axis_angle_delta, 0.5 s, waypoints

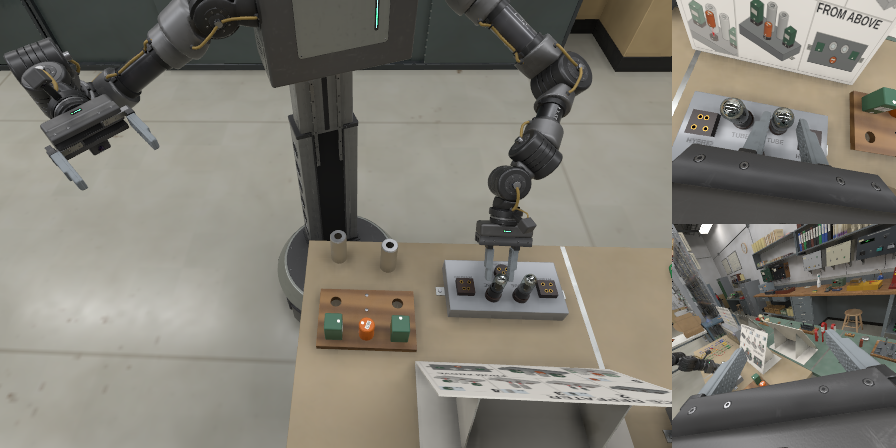R 443 -469 518, 89 44 -12, 44 -90 -1, 110. L 629 197 117, 60 -24 -77, -38 -93 0, 37. Camera 1013 -280 967, -60 16 -79, 30 95 -4

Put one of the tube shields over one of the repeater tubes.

right position: 0.0 0.1 0.0; rotation: -0.31 -0.22 0.92 0.1
left position: -9.4 -6.4 3.0; rotation: 0.00 0.02 -1.00 11.1
